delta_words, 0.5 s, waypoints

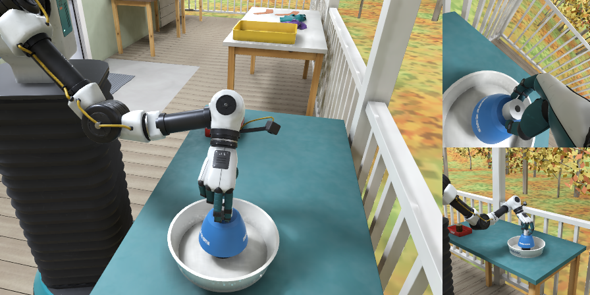R 19 503 553, 0 100 0, -16 0 -99, 39, tips 12 19 124, 24 72 125, 6 73 125, -10 43 56, -22 42 51. Base. Camera 642, 1 53 85, 100 -2 0

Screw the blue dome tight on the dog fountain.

R left 1 ccw 63 open 3t502499500i500501500m500502500r500497505l500498505 B500500500
